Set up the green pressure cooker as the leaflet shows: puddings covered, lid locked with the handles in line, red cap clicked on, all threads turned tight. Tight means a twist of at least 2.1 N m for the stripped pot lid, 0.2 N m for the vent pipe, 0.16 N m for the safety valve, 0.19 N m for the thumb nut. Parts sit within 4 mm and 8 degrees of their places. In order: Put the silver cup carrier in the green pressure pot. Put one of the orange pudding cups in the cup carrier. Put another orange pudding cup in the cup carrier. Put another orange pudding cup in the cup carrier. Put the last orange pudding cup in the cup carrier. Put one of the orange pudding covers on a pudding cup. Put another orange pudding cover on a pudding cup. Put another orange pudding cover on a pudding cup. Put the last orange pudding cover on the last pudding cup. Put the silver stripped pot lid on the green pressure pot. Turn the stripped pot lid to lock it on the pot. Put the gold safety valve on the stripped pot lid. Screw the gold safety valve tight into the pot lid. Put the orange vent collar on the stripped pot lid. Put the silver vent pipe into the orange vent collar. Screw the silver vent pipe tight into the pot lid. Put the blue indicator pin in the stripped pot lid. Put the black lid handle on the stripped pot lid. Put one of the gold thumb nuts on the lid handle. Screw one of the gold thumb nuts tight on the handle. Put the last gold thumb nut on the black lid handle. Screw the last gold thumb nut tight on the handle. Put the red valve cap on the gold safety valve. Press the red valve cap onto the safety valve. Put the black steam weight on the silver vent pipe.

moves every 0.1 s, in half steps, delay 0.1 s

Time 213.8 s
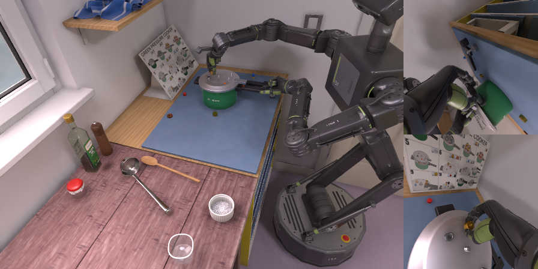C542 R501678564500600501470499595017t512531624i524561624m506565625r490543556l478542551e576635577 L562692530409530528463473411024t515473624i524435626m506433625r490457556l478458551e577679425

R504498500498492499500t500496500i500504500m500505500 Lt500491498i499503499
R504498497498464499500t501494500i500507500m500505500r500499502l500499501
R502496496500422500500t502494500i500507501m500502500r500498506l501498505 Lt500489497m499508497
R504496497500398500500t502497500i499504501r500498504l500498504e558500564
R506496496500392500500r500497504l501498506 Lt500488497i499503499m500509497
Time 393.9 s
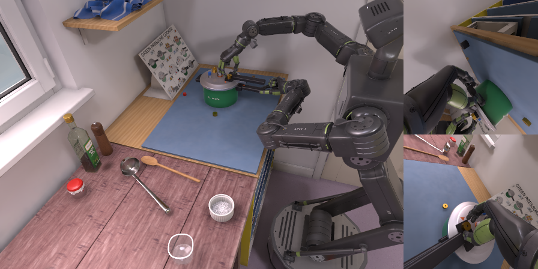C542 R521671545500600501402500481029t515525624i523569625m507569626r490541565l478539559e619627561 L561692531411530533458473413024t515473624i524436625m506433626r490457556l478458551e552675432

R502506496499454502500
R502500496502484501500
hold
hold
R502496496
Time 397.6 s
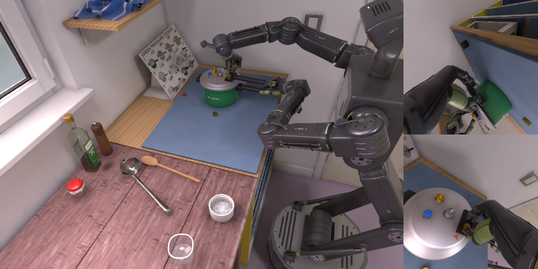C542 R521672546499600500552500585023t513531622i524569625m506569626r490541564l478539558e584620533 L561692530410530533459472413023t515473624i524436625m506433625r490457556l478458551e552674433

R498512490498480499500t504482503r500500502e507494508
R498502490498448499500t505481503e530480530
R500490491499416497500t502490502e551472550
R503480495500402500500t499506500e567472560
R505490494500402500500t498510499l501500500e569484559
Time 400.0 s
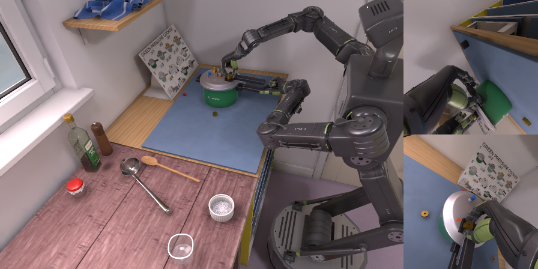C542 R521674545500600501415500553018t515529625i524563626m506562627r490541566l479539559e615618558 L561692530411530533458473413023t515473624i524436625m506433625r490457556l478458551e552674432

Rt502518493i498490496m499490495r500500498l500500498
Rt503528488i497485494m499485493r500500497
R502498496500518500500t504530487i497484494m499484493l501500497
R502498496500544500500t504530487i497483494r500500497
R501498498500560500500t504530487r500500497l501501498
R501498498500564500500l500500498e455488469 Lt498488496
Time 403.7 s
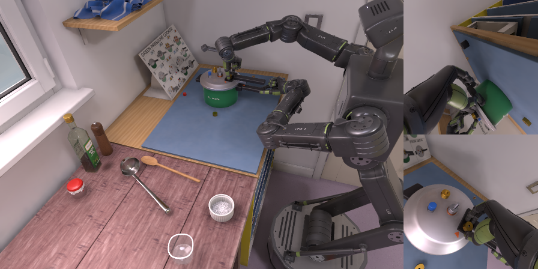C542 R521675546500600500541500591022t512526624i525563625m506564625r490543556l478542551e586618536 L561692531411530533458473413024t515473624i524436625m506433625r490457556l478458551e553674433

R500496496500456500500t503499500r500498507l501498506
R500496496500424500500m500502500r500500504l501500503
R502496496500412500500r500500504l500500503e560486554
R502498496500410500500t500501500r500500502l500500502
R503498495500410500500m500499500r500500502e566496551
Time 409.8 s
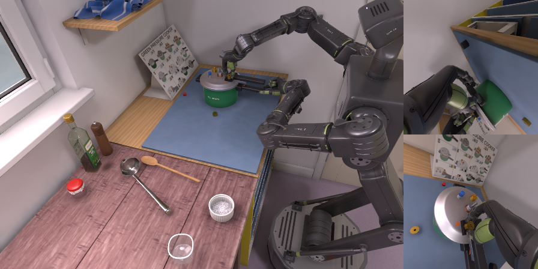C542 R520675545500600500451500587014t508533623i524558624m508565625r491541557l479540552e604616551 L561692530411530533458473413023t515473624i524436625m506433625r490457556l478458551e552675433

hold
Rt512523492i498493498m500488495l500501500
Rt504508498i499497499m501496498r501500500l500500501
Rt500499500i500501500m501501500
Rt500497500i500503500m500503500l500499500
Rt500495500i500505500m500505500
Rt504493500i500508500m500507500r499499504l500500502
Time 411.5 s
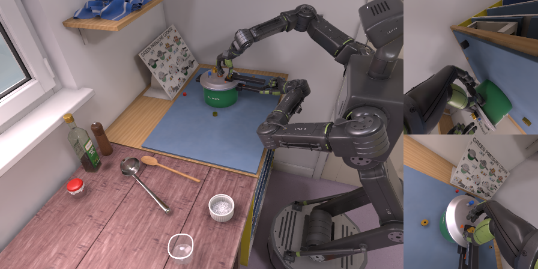C542 R516668539505600505428500569030t515524624i524569625m506570625r490540566l479539559e603613549 L561692530411530533458473413023t515473624i524436625m506433625r490457556l478458551e552674432

R466530447513430495500e479520492
R466534447513430495500
R468542448513432497500
R471558455511440501500
R478576463511450501500
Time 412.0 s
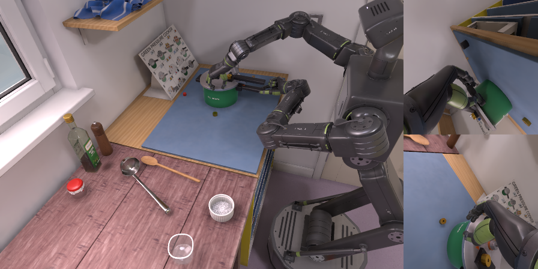C542 R505680525502598521400500505030t515524624i524569625m506570625r490540566l478539560e597619547 L561692530411530533458473413023t515473624i524436625m506433625r490457556l478458551e552675433

R486580471508464502500e479540492
R491574482504476502500
R496562489502488501500
R501550494
R502528496
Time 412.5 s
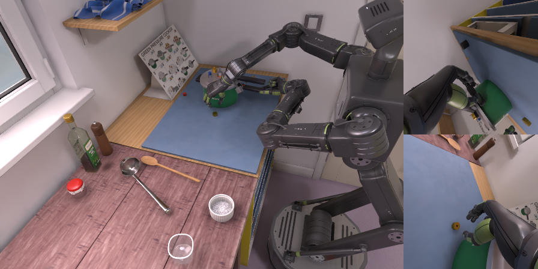C542 R501700520495597526402501480030t515524624i524569625m506570625r490540566l478539560e593630546 L561692531411530533458473413023t515473624i524436625m506433625r490457556l478458551e552675433

hold
Li499502500
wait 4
R499496497
hold
R502498496500498500500
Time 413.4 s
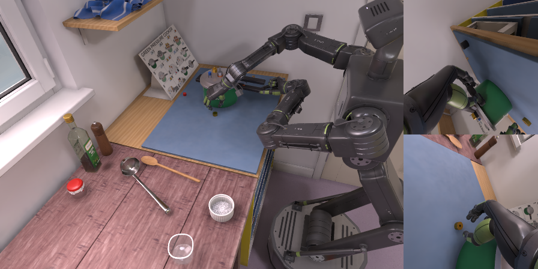C542 R501702520495597526402500480030t515524624i524569625m506570625r490540566l478539560e592632546 L561692530411530533458473413023t515473624i524436625m506433625r490457556l478458551e552675433

hold
hold
R502512496t500496500i500504500m500504500
R500526496501500503500
R500532496
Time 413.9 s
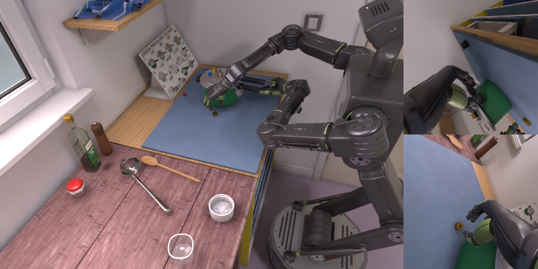C542 R501704520495597525402500480031t515524624i524570625m506570625r490540566l478539560e592633546 L561692530411530533458473413023t515473624i524436625m506433625r490457556l478458551e552675433

R502530496
R504526497e494510495
R503520499
R501510498
hold
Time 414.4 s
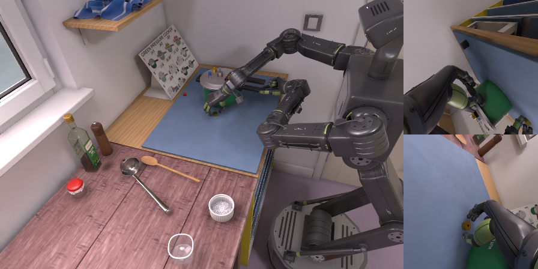C542 R501711520494596526402499479038t515520624i524573625m506574625r490540566l478539560e591637545 L561692530411530533458473413023t515473624i524436625m506433625r490457556l478458551e552674433

hold
Rt500506500i500496500m500495500
hold
Ri500496500m500495500
Rt500504500i500495500m500495500
Rt500504500m500495500
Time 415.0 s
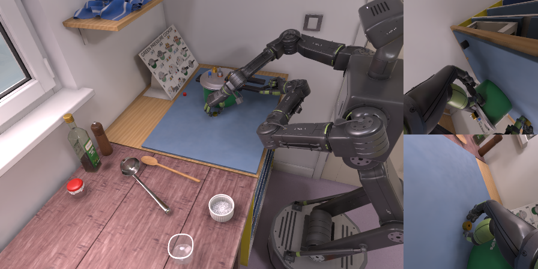C542 R501712520494596526402499480028t515526624i523570625m506569625r490540566l478539560e591637545 L561692530411530533458473413023t515473624i524436625m506433625r490457556l478458551e552674433

Rt500504500i500495500m500495500
Rt500504500i500495500m500495500
Rt500499500i500495500m500495500
Ri500494500m500500499
Ri500493500
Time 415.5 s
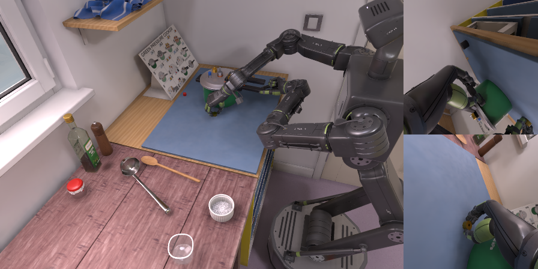C542 R500712520494596526402499480020t515529625i524564626m506563626r490540566l478539560e591637545 L561692530411530533458473413023t515473624i524436625m506433625r490457556l478458551e552674433

Ri500493500m500502500 Lt498488496
Rt500503500i500497499m500500501
Rt501508498i499496498m500497499r500500499l501500499
Rt502514497i499494497m500494498r500500497l501500497 Lt498490497m500510496
R504494497t502515496i498492497m500494497 Lt498492498i500501500m500509497
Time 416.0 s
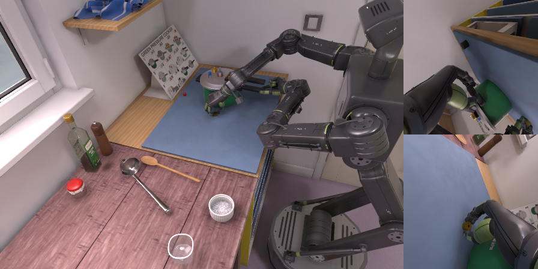C542 R500712520494596526402499480020t515527625i524561626m506563625r490540566l479539560e591637545 L561692530411530533458473413023t515473624i524436625m506433625r490457556l478458551e552674433

R504472497t502513496r500500497
R501442498i498491497m499495498r500500497l500500498 Lt498491498
R502418496l501500498
R502406496t501513497r500500497l501501498
R503396499500498500500r500500497l500501498e511446501
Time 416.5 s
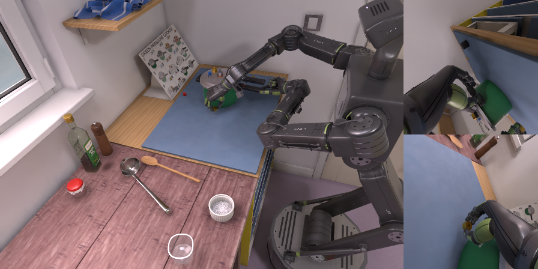C542 R501702520494596526402499480017t515529624i524561626m506561624r490540561l479539556e593632546 L561692531411530534458473413024t515473624i524436626m506433625r490457556l478458551e552674433

R508390506501494498500
R524390528501482498500m500496499r500501497l500500498
R541400549500466500500
R556422572499452502500l500501498
R563444585500444500500
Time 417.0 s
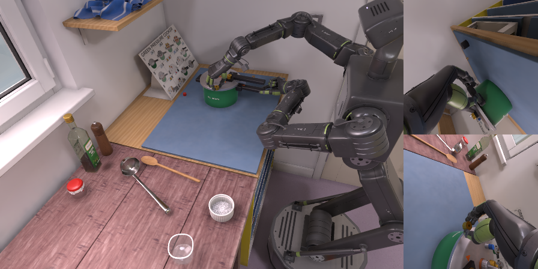C542 R505674526491596525406500466017t514529624i524561626m506562625r491541557l479540553e603620552 L561692530411530534458473413024t515473624i524436626m506433625r490457556l478458551e553675433

R563464585500446500500r499501499
R558476577500448500500
R551490568500454500500e531522518
R545502558500460500500
R532516543502470501500
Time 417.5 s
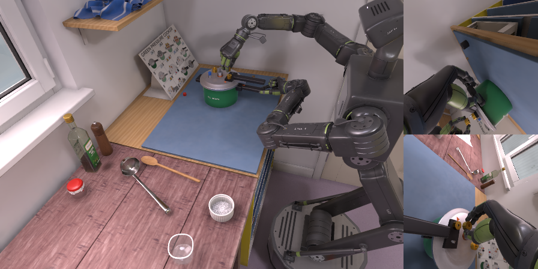C542 R521665548479596517433499426017t514529624i524561626m506562625r490542556l478541551e619627562 L561692531411530533458473413024t515473624i524436626m506433625r490457556l478458551e552675432

R521528526502482501500
R511518510500492500500
hold
R502498496
hold
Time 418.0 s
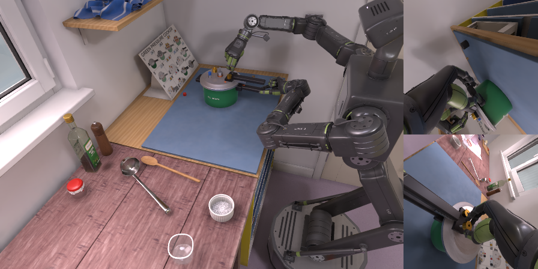C542 R526669555476596514445498416017t514529624i524561626m506562625r490542556l478541551e622631563 L561692530411530533458473413024t515473624i524436626m506433625r490457556l478458551e552675432

hold
hold
R504500497496500500500
R504504497491502500500 Lt499491498
R502506496493516501500
R501504494497530501500
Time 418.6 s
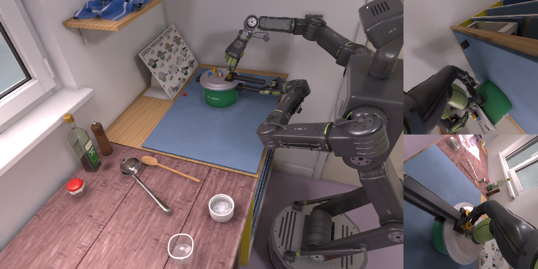C542 R526670555476597511445496417017t514529624i524561626m506562625r490542556l478541551e622632563 L561692530411530533458473413024t515473624i524436626m506433625r490457556l478458551e552675432

R503502495500536500500
R504502497500536500500
R501504498500536500500e519484503
R499504497500536500500
R498502495500536500500
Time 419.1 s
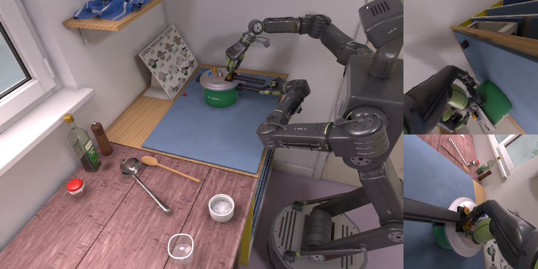C542 R526672555481597516422495438017t514529624i524561626m506562625r490542556l478541551e628630565 L561692531411530533458473413024t515473624i524436626m506433625r490457556l478458551e552675432

R499502493500538500500
R501500494500538500500
R501498494500534500500
R502498496500520500500
R502496496t504509498i499493499m500496499r500501499
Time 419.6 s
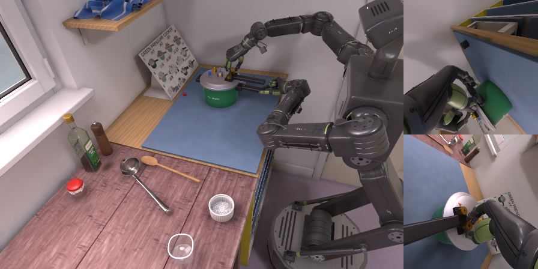C542 R526673555488597522405495470017t513529624i524561626m506562625r490542556l478541551e629627565 L561692530411530533458473413024t515473624i524436626m506433625r490457556l478458551e552675432

hold
Ri499493498
R502498496500506500500t502507498i499495498m500497498
R502500496500532500500t500503499i500498499m500499499
R500498496500558500500t500501500i500499500m500499500e480496495
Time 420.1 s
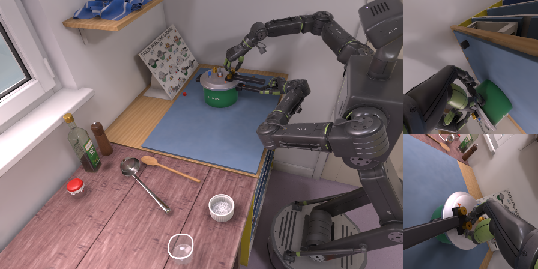C542 R526673555489597522403494476018t514529624i524561626m506562625r490543556l478541551e629626564 L561692530411530533458473413024t515473624i524436626m506433625r490457556l478458551e552675432

R498496495502576501500t502502500i500497499m500499500r500498510l501498508
R497498496500586500500t503506499i499494498m500497499r500498509l501498507
R498496499500570500500t502510498i499493498m500495498r500499504l500499503
R501496498502536501500t501506499i499496499m500496498r500501498l500500498
Rr500500497
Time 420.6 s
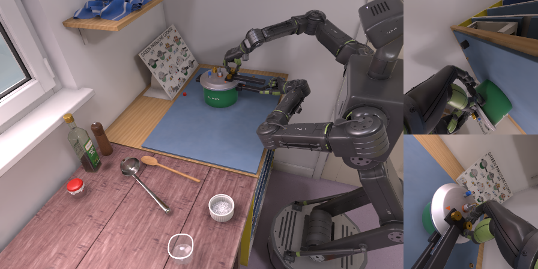C542 R526673555504597525407495535017t515529624i524560626m506563625r490541564l479539558e619623561 L561692530411530534458473413024t515473624i524436626m506433625r490457556l478458551e552674432

Ri499497499r500501498l500501498
Rt500505499
Rt500502499i499498499m500498499
Rt499500500i500499500m500499500r500499501l500499501 Lt500491498i499502499
Rt500498500i500502500m500502500r500499501l500499501
Rt500496500i500504500m500504500
Rt500492500i500511500m500508500r500500502l501500501
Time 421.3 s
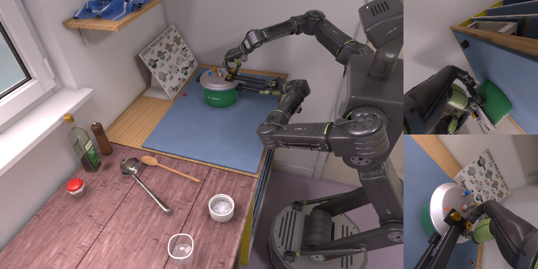C542 R526673555505597525408494540020t515528625i525562626m507565626r490541561l478540555e618623561 L561692530411530533458473413023t515473624i524436625m506433625r490457556l478458551e552674432

Rt500495500i500511499m500506500l501500502 Lt499489497i499503499
Ri499507499m500503500r500500502l501499502 Lt499488497m500510496
Ri499501500r500500502l500499502 Lt500487497
R501496498496500500500r500500502l500500502 Li499503499
R500494500486498502500i500498500r500500502
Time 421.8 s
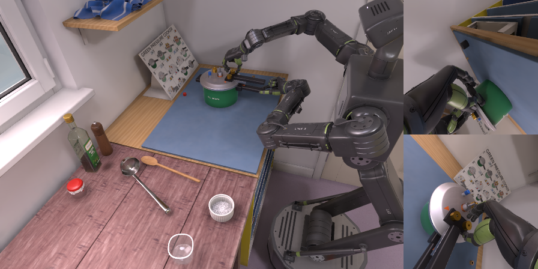C542 R526673555505597525408494540034t515522624i524572626m507571625r490541564l479539558e618623561 L561692530411530533458473413023t515473624i524436625m506434625r490457556l478458551e552674432

R502492501480498504500r500500502
R504490502478500505500
R502490501476500504500
R502490501478500505500
R502492501485500504500
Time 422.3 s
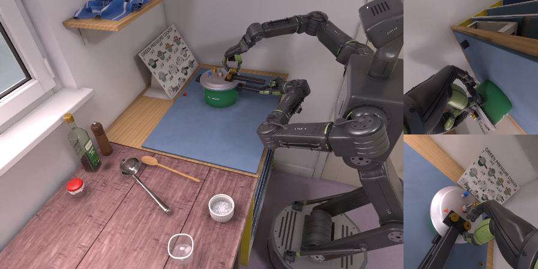C542 R526671555501600505408499540033t515522624i524571625m507571625r490541566l478539559e622625562 L561692531411530533459473413023t515473624i524436625m507433625r490457556l478458551e552674432

hold
hold
hold
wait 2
R503498495
hold
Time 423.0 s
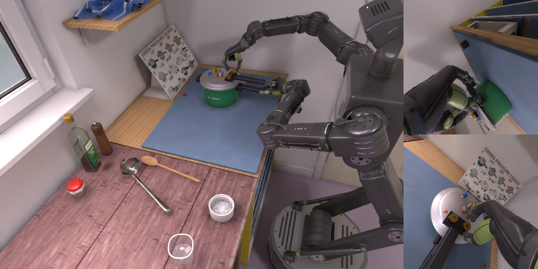C542 R526671555500600500408500540033t515522624i524571625m507571625r490541566l478539559e623626563 L561692530411530533458473413023t515473624i524436625m507433625r490457556l478458551e552674432

hold
hold
R502502496500498500500t501504500i500499500m500498500
R502508496500496500500t501508499i500497500m500496499r500500498l500500499
R502506496500494500500t501503500i500499500m500498500r500499500l501500500
R502498496500488500500t500499500r500500501
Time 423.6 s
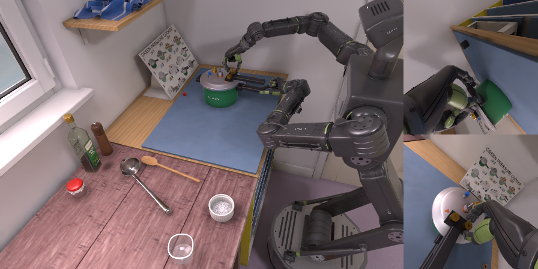C542 R526673555500600500407500538026t515527624i524569625m507568625r490541565l478539559e624626563 L561692530411530533459473413023t515473624i524436625m507433625r490457556l478458551e552674432

R502490496500462500500m500501500r500500501l500500501
R502488496500432500500l500500501e507506504
R501490498500420500500t500499500
R501492498499416502500
R500496496499414502500
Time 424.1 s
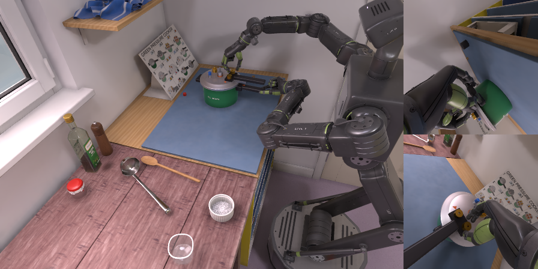C542 R526671555501600500401501487029t515525624i524569625m507569625r490540566l479539560e625628564 L561692531411530533459473413023t515473624i524436625m507433625r490457556l478458551e552675432

R502498496502410501500
R503498495502406501500
R503498495500406500500
R503500495500418500500
R502502496502432501500
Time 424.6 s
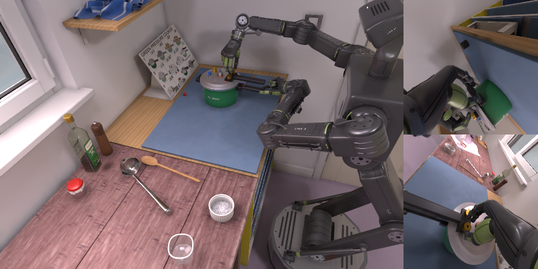C542 R526671555500600500444500417029t515525624i524569625m507569625r490540566l479539560e610634558 L561692530411530533459473413023t515473624i524436625m507433625r490457556l478458551e552675432

R501504498502442501500
R504504497500452500500
R504500496500474500500
R504498496
hold
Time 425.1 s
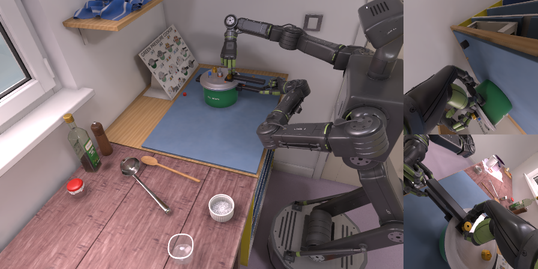C542 R525673555499600499482499402029t515525624i524569625m506568625r490540566l479539560e591633545 L561692530411530533458473413023t515473624i524436625m507433625r490457556l478458551e552675433

Rm500501501
Rm500501501
Rm500501501
R505498494
Rm500502500
hold
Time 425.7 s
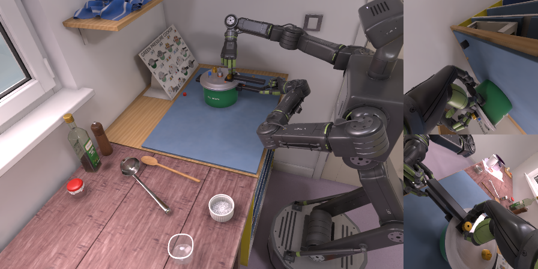C542 R526673555499600500481499402029t515525624i524569625m506568625r490540566l479539560e592633545 L561692530411530533458473413023t515473624i524436625m507433625r490457556l478458551e552674432

hold
R504498496502502501500t500505500i500495500m500496500
R504498496502504501500
R506498496500504500500t500505500i500495500m500496500
R504498496500510500500t500499500i500496500m500495500
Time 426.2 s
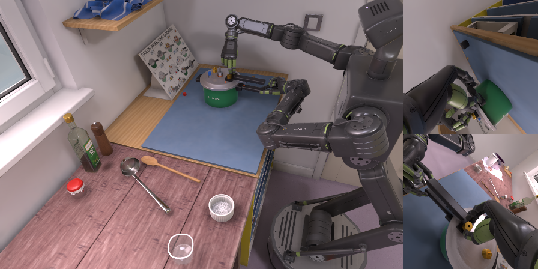C542 R526673555499600500479500402023t515527625i524565625m506566625r490540566l479539560e594633547 L561692530411530533459473413023t515473624i524436625m507433625r490457556l478458551e552675432

R503498495500532500500t501508498i499497499m500498499r500500499l500500499e542500536
R503498495500554500500t502518494i499493497m500494497r500500497l500500497
R504496496500564500500t503525492i499491497m499492496
R502496496500572500500t503523492i499491497m499490496r500500497l501500497
R500494496500584500500t504524491i498490497m499489495r500500497l501501498e575492537
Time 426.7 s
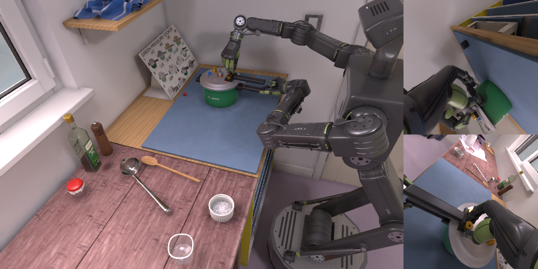C542 R526673555500600501441501419016t514531624i524561624m506563624r490540563l479539557e607634557 L561692531411530533459472413023t515473624i524436625m507434625r490457556l478458551e552675433

R500494496499592502500t504525491i498489496m500487495l501501498
R502496496499590502500t503523492r500500497l500500498e557472519
R502496496499584502500t503522492i499490497m500488496l500500498
R502496496500582500500t502519493i499491497m499490496r500500497l500500498
R502496496500582500500t502517494i499492498l500501498 Lt499487497i500502500
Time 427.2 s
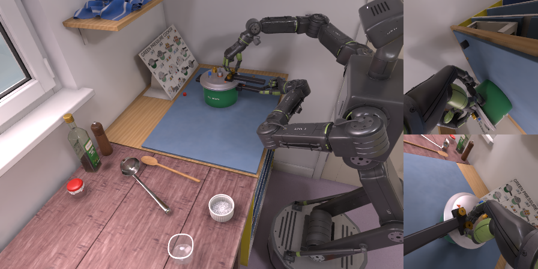C542 R526673555500600500401500487016t515532624i524561625m507563625r491540559l479540554e625629564 L561692530411530533459473413023t515473624i524436625m507433625r490457556l478458551e552675432

R502496496500584500500t502515495i498493498m499491496r499501498l500501498
R502496496500588500500t502514496e476468486
R501496498500594500500t502513496i498493498m500492497l500501499 Lt499491498i499501500m499509498
R503496499500602500500r500501499e441470471
R503496499500608500500t501513496i499493498 Lm499509497
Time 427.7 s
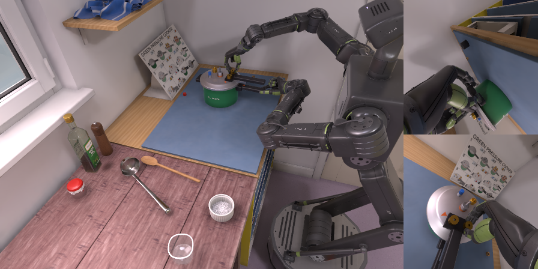C542 R526673555500600500424500565016t515531624i523562625m506563625r490541557l478541551e621621561 L561692530411530533458473413023t515473624i524436626m506433626r490457556l478458551e552675432

R503496499500614500500r500502499 Lt499490497i499502499
R505496498500616500500e408490441 Lt499489497i499503499m500510496
R505496498501602498500 Lt499488496m500511496
R505496498501558498500
R506496496 Lm500510496
